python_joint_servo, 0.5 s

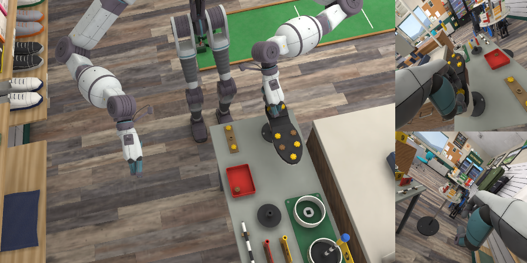R joints 16 53 -9 118 19 -56 39, 663 -414 992, 37 -7 -93, 93 -7 37, 13, tips 24 35 134, 26 82 136, 9 54 93. L joints 47 51 -62 133 17 -89 75, 521 155 935, 4 1 -100, -99 -12 -4, 6, tips 23 -38 133, 27 -75 136, 9 -54 85. Torso joints 548. Base. Camera 1260 -234 2255, -48 5 -88, 25 97 -8
right.servo_j([0.272, 0.925, -0.151, 2.063, 0.337, -0.975, 0.685])
right.gripper.move(0.013)
right.move_thumb(0.024, 0.035, 0.134)
right.move_index(0.026, 0.082, 0.136)
right.move_middle(0.009, 0.054, 0.093)
left.servo_j([0.827, 0.896, -1.074, 2.328, 0.296, -1.555, 1.308])
left.gripper.move(0.006)
left.move_thumb(0.023, -0.038, 0.133)
left.move_index(0.027, -0.075, 0.136)
left.move_middle(0.009, -0.054, 0.085)
torso.move(0.548)
base.move(0.000, 0.000, 0.000)

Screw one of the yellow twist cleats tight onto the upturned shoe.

right.servo_j([0.271, 0.925, -0.151, 2.062, 0.337, -0.974, 0.685])
right.move_index(0.025, 0.081, 0.136)
right.move_middle(0.009, 0.054, 0.092)
left.servo_j([0.974, 1.099, -1.180, 2.224, 0.829, -0.861, 0.422])
left.gripper.move(0.000)
left.move_thumb(0.029, -0.067, 0.116)
left.move_index(0.033, -0.047, 0.116)
left.move_middle(0.009, -0.055, 0.080)
base.move(0.000, 0.000, -0.001)
